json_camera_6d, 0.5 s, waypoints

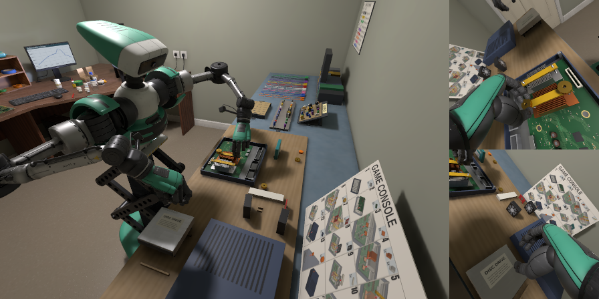R -148 149 648, 1 83 55, 100 -6 6, 32, tips 15 23 125, 23 71 126, 6 70 126, -10 40 66, -22 39 60. L 59 15 999, 2 83 55, 21 -54 81, 15, tips 17 -33 124, 24 -63 125, 6 -63 125, -10 -43 56, -22 -42 51. Base. Camera 644, -1 -83 -55
{"right": {"position": [-0.148, 0.149, 0.648], "rotation": [-0.083, -0.551, 0.831, 0.996, -0.058, 0.061], "gripper": 0.032, "thumb": [0.015, 0.023, 0.125], "index": [0.023, 0.071, 0.126], "middle": [0.006, 0.070, 0.126], "ring": [-0.010, 0.040, 0.066], "little": [-0.022, 0.039, 0.060]}, "left": {"position": [0.059, 0.015, 0.999], "rotation": [-0.978, -0.100, 0.180, 0.206, -0.543, 0.814], "gripper": 0.015, "thumb": [0.017, -0.033, 0.124], "index": [0.024, -0.063, 0.125], "middle": [0.006, -0.063, 0.125], "ring": [-0.010, -0.043, 0.056], "little": [-0.022, -0.042, 0.051]}, "base": [0.000, 0.000, 0.000]}

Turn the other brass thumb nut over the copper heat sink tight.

{"right": {"position": [-0.148, 0.148, 0.648], "rotation": [-0.083, -0.550, 0.831, 0.996, -0.058, 0.061], "gripper": 0.032, "thumb": [0.015, 0.023, 0.125], "index": [0.023, 0.071, 0.126], "middle": [0.006, 0.070, 0.126], "ring": [-0.010, 0.040, 0.066], "little": [-0.021, 0.039, 0.060]}, "left": {"position": [0.059, 0.011, 0.997], "rotation": [-0.979, -0.099, 0.178, 0.203, -0.542, 0.815], "gripper": 0.020, "thumb": [0.017, -0.030, 0.124], "index": [0.024, -0.066, 0.125], "middle": [0.006, -0.065, 0.125], "ring": [-0.011, -0.043, 0.056], "little": [-0.021, -0.041, 0.052]}, "base": [0.000, 0.000, 0.000]}
